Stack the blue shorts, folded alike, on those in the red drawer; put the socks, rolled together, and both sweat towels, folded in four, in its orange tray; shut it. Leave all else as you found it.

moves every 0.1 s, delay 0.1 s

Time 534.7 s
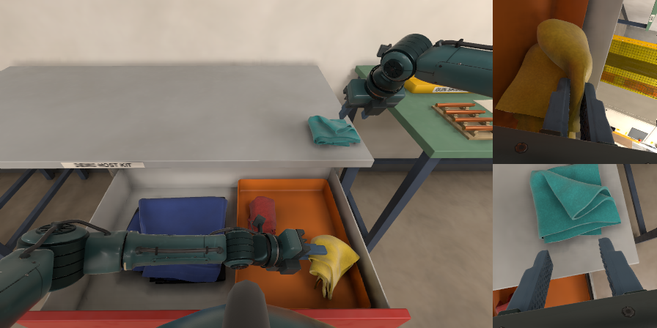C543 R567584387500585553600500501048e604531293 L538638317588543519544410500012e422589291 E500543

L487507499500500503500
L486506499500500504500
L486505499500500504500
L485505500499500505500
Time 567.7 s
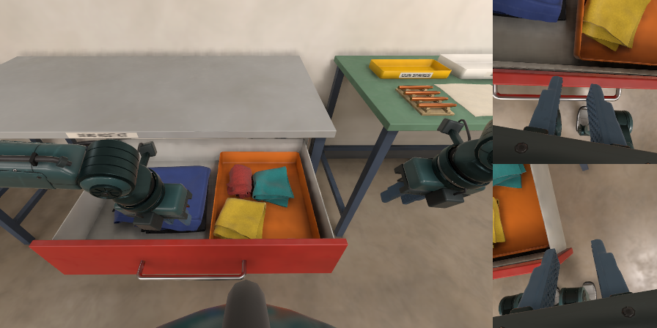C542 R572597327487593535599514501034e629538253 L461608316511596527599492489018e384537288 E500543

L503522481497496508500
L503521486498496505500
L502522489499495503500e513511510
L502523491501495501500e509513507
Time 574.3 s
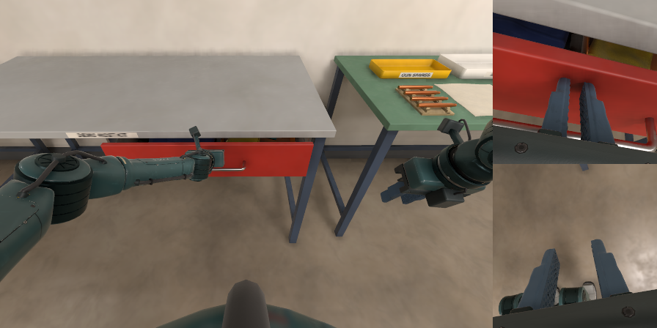C542 R572597327487593535599514501034e630538253 L463632406499551586600500501013e428566306 E500543

L500500507
L500500506
L501500506
L501500506501501500500
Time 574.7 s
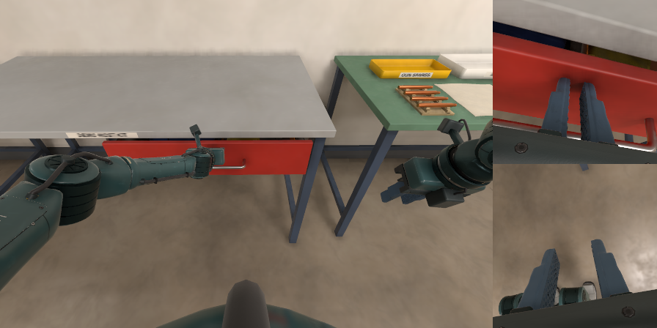C542 R572597327487593535599514501034e630538253 L463632408499551586600500501013e430567306 E500543

L500500506
L500500507
L500501500500500500500
hold
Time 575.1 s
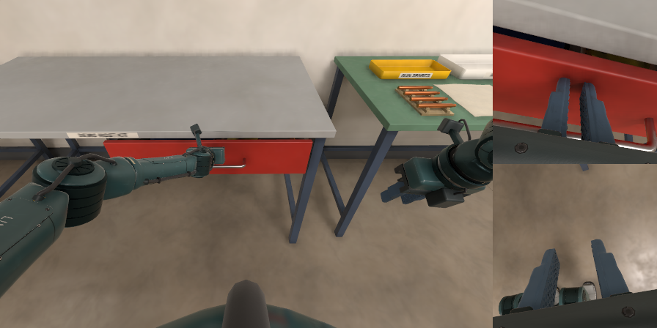C542 R572597327487593535599514501034e630538253 L463632409499550587600500501012e431567306 E500543

hold
L500500501
hold
hold
R500500500500500500540 L500499494500500500540
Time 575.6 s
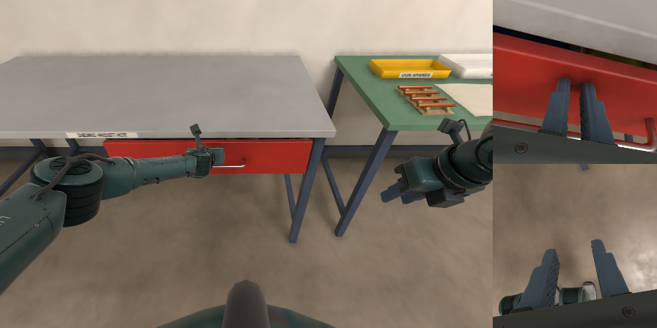C542 R572597327487593535599514501034e630538253 L463632409499550587600500501012e431567306 E500543

R500500500500500500540 L500498487499500500540
R500500500500500500540 L499497483498500500540
R500500500500500500540 L499495482498500500540
R500500500500500500540 L499495481498500500540
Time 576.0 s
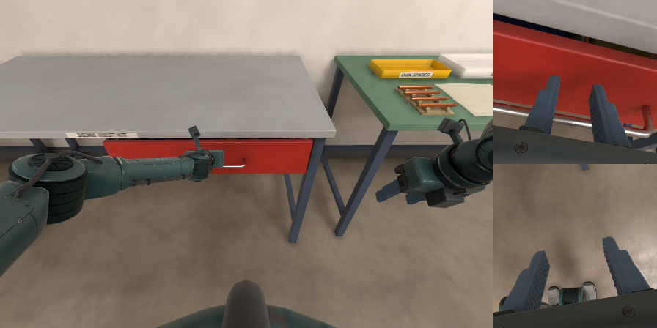C542 R572597327487593535599514501064e630538253 L463631402499552585600500501040e423565305 E500543

R500500500500500500540 L498494480497500500540e483488500
R500500500500500500536 L498493479496500501540
L497493477495500501540
L496492476493500500540
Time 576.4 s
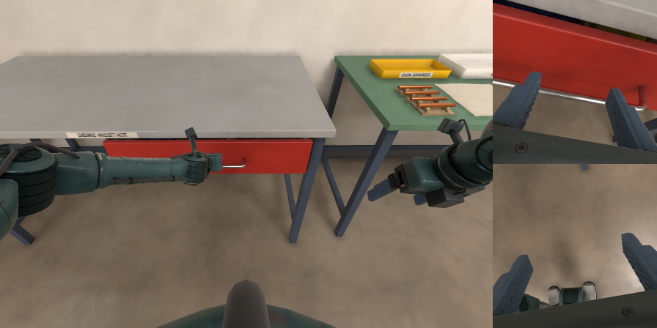C542 R572597327487593535599514501100e630538253 L462628392499557582600501501076e415559304 E500543

L495489475493500500534
L493487474493500500500e479481495
L491486472492500500500e480479495
L490484471492500500500e479479493
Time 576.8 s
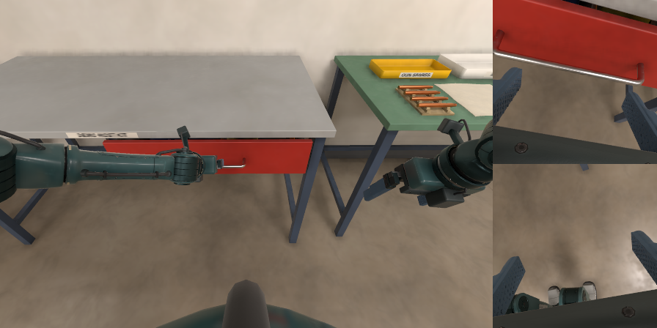C543 R572597327487593535599514501109e630538253 L459622380499566576600500501110e405552302 E500543

L489483469492500500500e478479491
L488481468492500501500
L487480467492500501500
L485478466493500500500
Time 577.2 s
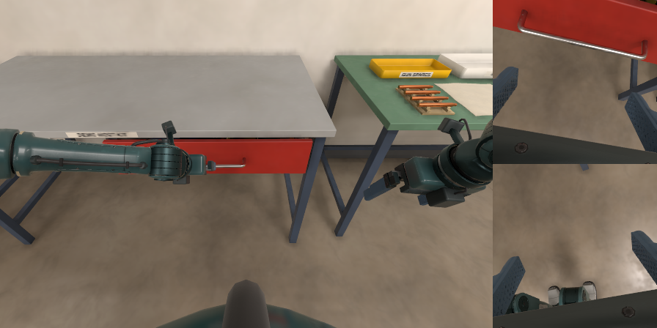C543 R572597327487593535599514501109e630538253 L454614366499574567600500501110e395542297 E500543

L484476465493500500500
L484474464492500500500e476479479
L485476465492500500500e479479479
L490485478
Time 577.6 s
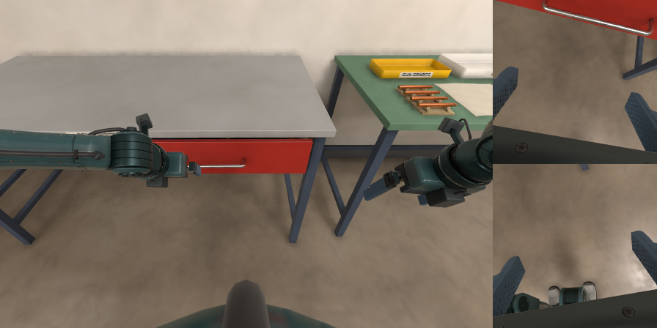C542 R572597327487593535599514501109e630538253 L448603350500581559600500501110e384534288 E500543

hold
hold
hold
L500500500
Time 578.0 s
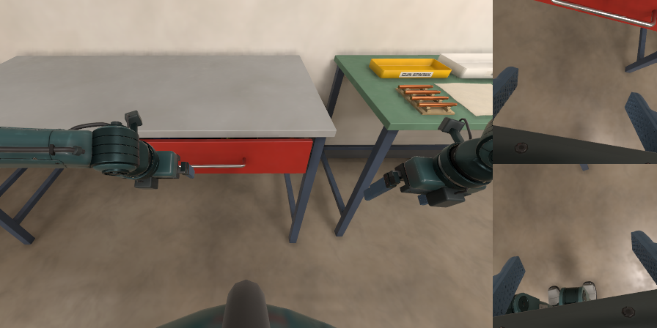C543 R572596327487593535599514501109e630538253 L447602348500582558600500501110e383533286 E500543

hold
hold
L500500499
hold
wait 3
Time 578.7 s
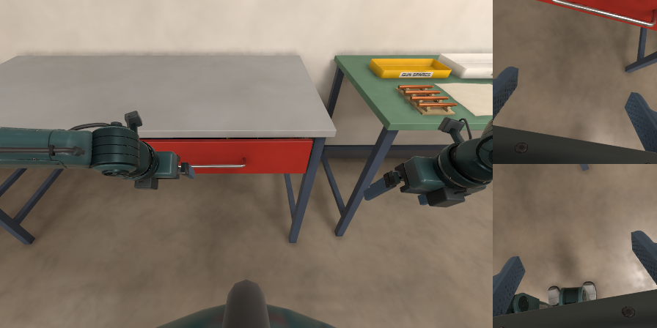C543 R572596327487593535599514501109e630538253 L447602348500582558600500501110e383533286 E500543

hold
hold
hold
hold
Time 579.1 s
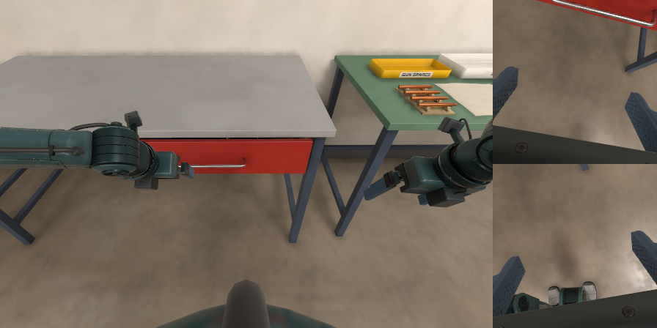C543 R572596327487593535599514501109e630538253 L447602348500582558600500501110e383533286 E500543

hold
hold
hold
hold
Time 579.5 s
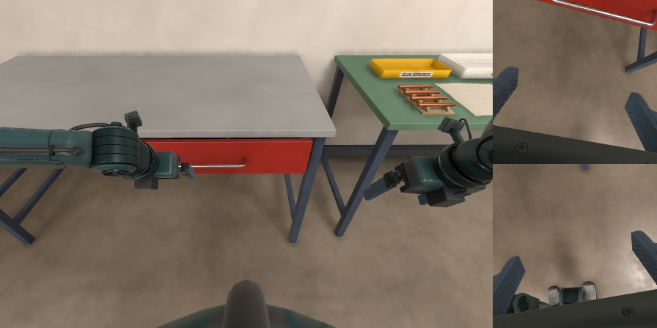C543 R572596327487593535599514501109e630538253 L447602348500582558600500501110e383533286 E500543

done
